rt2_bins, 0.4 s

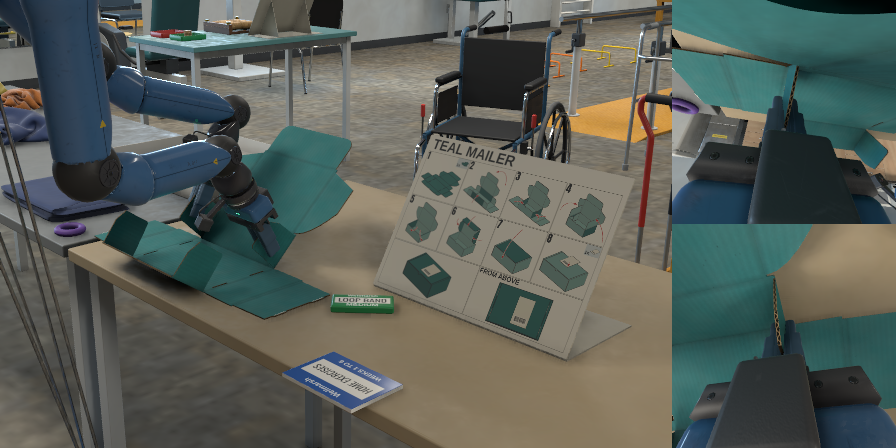R 507 -121 52, 47 0 -88, 0 -100 0, 6. L 503 124 66, -47 0 -88, 0 -100 0, 6. Base. Camera -512 -1417 639, 64 70 -31, 74 -68 0

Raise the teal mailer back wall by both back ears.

0 128 128 128 128 127 127 140 128 128 128 128 128 128 254 128 128 128
